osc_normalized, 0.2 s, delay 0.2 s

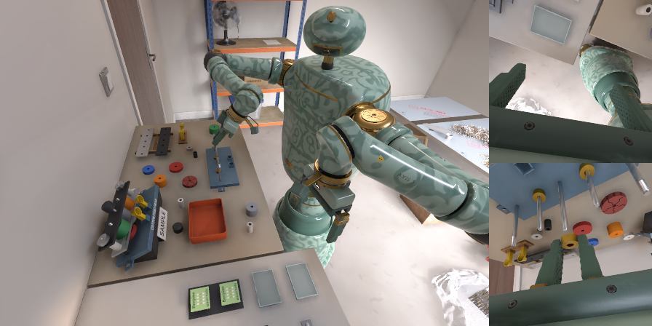R 435 -76 1036, 53 -22 -82, 38 92 -1, 21. L 301 380 1087, 0 0 -100, 0 -100 0, 110. Base. Camera 579 651 1528, -26 -73 -63, -95 32 2

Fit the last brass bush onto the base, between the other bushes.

[-0.015, -0.012, -0.036, 0.000, 0.000, 0.000, 0.77, 0.000, 0.000, 0.000, 0.000, 0.000, 0.000, -1.00, 0.000, 0.000, 0.000]
